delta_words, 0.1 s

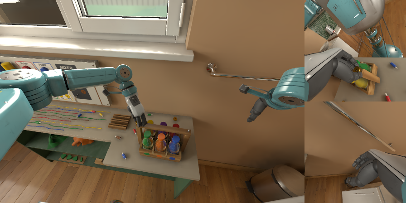R 392 348 289, 0 100 0, 74 0 67, 40, tips 15 20 124, 21 74 126, 4 74 125. L -68 439 325, 1 100 0, -62 0 78, 17, tips 16 -32 124, 21 -63 125, 4 -64 125. Base. Camera 640, 0 69 72, 100 0 0

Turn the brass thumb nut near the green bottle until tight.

R right 0 tipaway 0 open 1t500499500i500500500m500500500 L right 1 cw 29 close 15t499481493i499512496m501507497 B500500500
